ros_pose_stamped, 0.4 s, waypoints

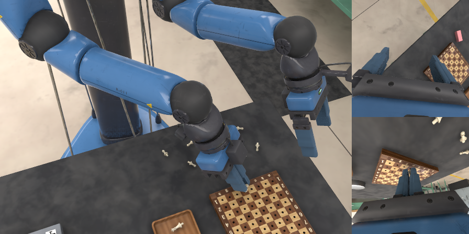R 456 270 42, 33 43 -84, -80 60 -1, 6. L 397 444 90, 42 30 -85, 74 -65 13, 94. Camera 760 85 696, -60 10 -79, 16 99 0
right_pose: {position: {x: 0.4559, y: 0.2699, z: 0.0425}, orientation: {x: -0.430, y: 0.857, z: 0.123, w: 0.256}}
right_gripper: {position: 0.0061}
left_pose: {position: {x: 0.3970, y: 0.4437, z: 0.0903}, orientation: {x: -0.870, y: -0.413, z: -0.265, w: 0.049}}
left_gripper: {position: 0.0940}

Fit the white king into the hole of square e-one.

right_pose: {position: {x: 0.4559, y: 0.2703, z: 0.0407}, orientation: {x: -0.420, y: 0.858, z: 0.131, w: 0.264}}
right_gripper: {position: 0.0050}
left_pose: {position: {x: 0.3970, y: 0.4434, z: 0.0906}, orientation: {x: -0.870, y: -0.413, z: -0.265, w: 0.049}}
